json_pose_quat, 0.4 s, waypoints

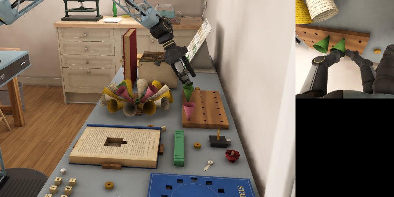R 956 123 909, 46 -29 -84, 15 96 -25, 0, tips 0 -14 176, 30 122 159, 0 10 178, -30 122 159. Base. Camera 831 -1224 1379, -4 92 -38, 100 4 0
{"arm": {"position": [0.956, 0.123, 0.909], "rotation": [0.244, 0.041, 0.958, -0.141], "gripper": 0.000, "thumb": [0.000, -0.014, 0.176], "index": [0.030, 0.122, 0.159], "middle": [0.000, 0.010, 0.178], "ring": [-0.030, 0.122, 0.159]}, "base": [0.000, 0.000, 0.000]}

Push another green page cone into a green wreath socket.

{"arm": {"position": [0.956, 0.123, 0.913], "thumb": [0.000, -0.008, 0.173], "index": [0.030, 0.119, 0.162], "middle": [0.000, -0.001, 0.173], "ring": [-0.030, 0.119, 0.162]}, "base": [0.000, 0.000, 0.001]}
